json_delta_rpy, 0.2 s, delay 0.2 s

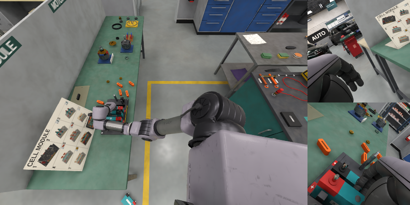R 568 -392 917, -2 2 -100, 21 -98 -3, 22, tips 15 29 124, 22 66 126, 5 66 125, -12 43 56, -28 40 51. L 228 276 985, 30 -14 -94, -95 -10 -29, 42, tips 15 -18 124, 23 -75 125, 5 -75 125, -13 -76 122, -34 -76 109. Base. Camera 173 -66 1715, 10 -51 -86, -98 -19 0

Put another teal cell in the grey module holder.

{"right": {"position": {"x": 0.6, "y": 0.9, "z": -2.4}, "grip": 0.07}, "left": {"grip": 0.44}}
